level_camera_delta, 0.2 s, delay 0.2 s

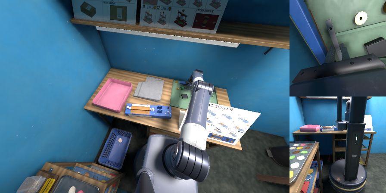R 457 801 645, 3 99 11, -22 11 -97, 22. Base. Head 14 56. Camera 1603, 0 83 56, 100 0 0

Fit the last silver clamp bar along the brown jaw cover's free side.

R500500501500500500478 B500500500
